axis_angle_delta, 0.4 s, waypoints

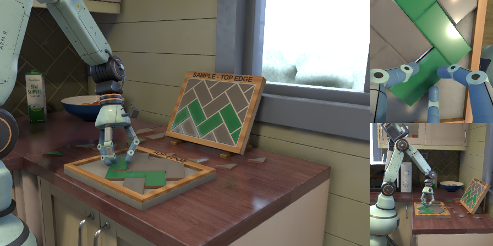R 281 -46 46, -15 -32 -94, -91 41 0, 36, tips 0 -30 146, 16 10 143, -23 18 146. Base. Camera -263 -803 359, 71 66 -22, 68 -73 1

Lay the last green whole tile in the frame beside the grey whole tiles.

position: 0.0 0.0 0.3; gripper: 3.6; thumb: 0.0 -0.1 -0.1; index: 0.9 0.4 0.2; middle: -0.1 -0.3 -0.1
base: 0.0 0.0 0.0
